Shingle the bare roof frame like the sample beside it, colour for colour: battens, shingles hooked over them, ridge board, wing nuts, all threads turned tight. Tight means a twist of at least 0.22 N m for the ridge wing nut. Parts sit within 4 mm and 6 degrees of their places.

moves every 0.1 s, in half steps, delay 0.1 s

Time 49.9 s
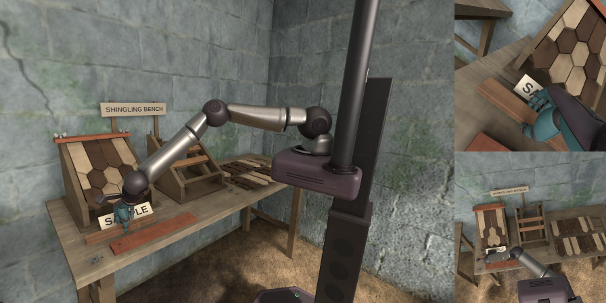C514 R406622431500600500429500571030t516525624i520570625m504570624r487569622l472568610e489516447

R505416516
R513402540502500504500
R519400564505500506500
R524406585508500509500t500532488m500491498r501495499
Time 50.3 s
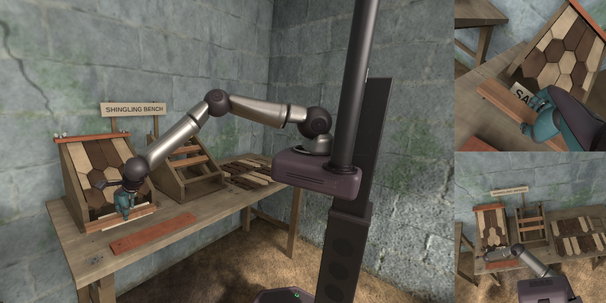C514 R406610434499600501430499571030t516525624i520570625m504570624r487569622l472568610e491506451

R526414596512500511500
R528424600513500512500
R530430604516500515500
R530434610516500515500
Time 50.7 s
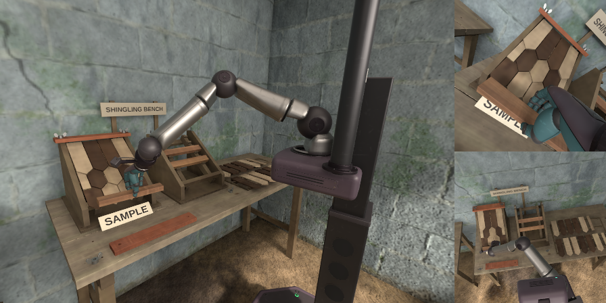C514 R410594450492599507430490570030t516525624i520570625m504570625r487569622l472568610e497490460

R529438611516498515500
R531442613516498515500
R531446613518500516500
R531448613518500516500
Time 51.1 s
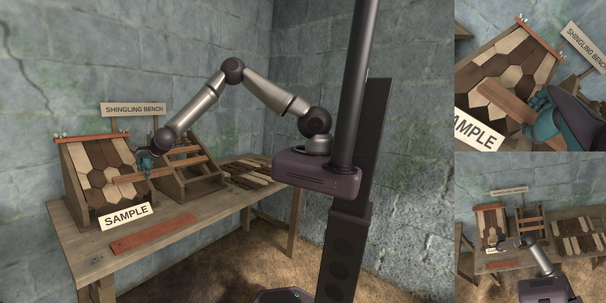C514 R415582473482597519431474568030t516525624i520570625m504570625r487569622l472568610e507476468

R530448614518500516500
R530450617518500516500
R530452617517498518500t499532487i501480494
R530456617515498516500
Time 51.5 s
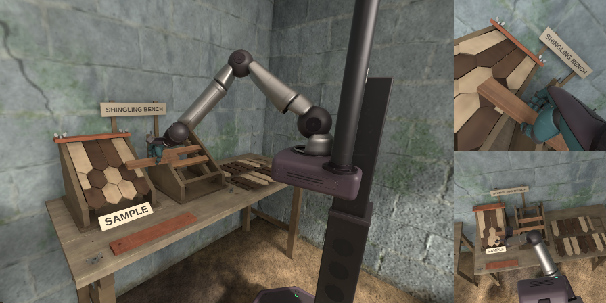C514 R419574492474592528434461564030t516525624i520570625m504570625r487569622l472568610e512471472

R530458620516498515500
R530460620518500516500t500532488i499482495
R530462620517500518500e532502554
R528464620517500518500
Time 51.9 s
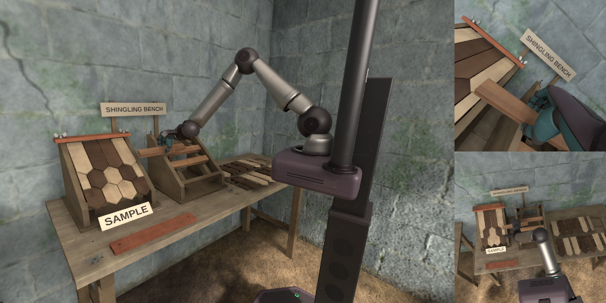C514 R424566514465586537438449559030t514525624i522570625m504570625r487570622l472568610e518468479

R528466623515500516500
R525470624515498514500
R524474622513498512500
R522480618510500510500
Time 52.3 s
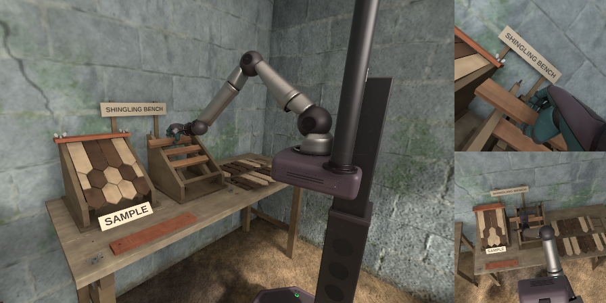C514 R428560539456577546443436552030t514525624i521570625m504570625r487570622l472568610e525471491

R518486610
R510496584502500504500
R504504555
R501506526502500501500
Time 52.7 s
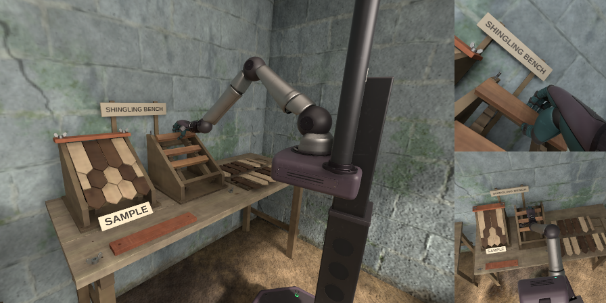C514 R431558558453574548446433550030t514525624i521570625m504570625r487570622l472568610e528475497

hold
hold
hold
R499506502499502502500t502532488
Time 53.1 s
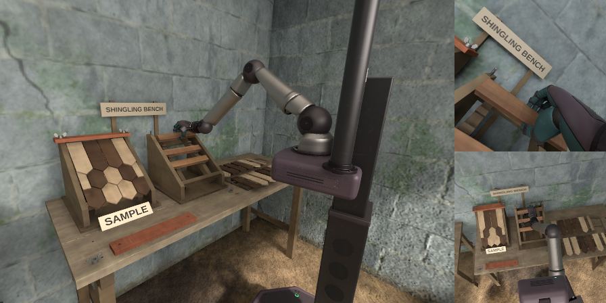C514 R430559560453573549446432550030t514525624i521570625m504570625r487570622l472568610e528476498

R495516504499506504500
R491522506
R491524506
R495516506
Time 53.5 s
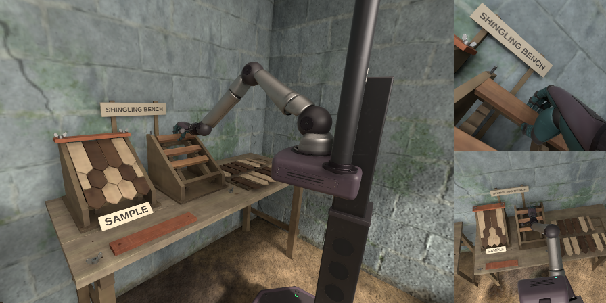C514 R429561560453573549448432551030t515525624i521570625m504570625r487570622l472568610e526478498

R500512503498500499500
R500506503494500495500
R496506505488500489500
R494504508486500485500
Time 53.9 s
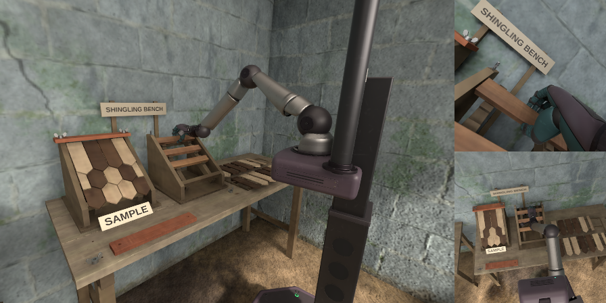C514 R428564561454575548447434553030t515525624i521570625m504570625r487570622l472568610e525480499

R495502506486500485500
R498500503490500490500
hold
hold
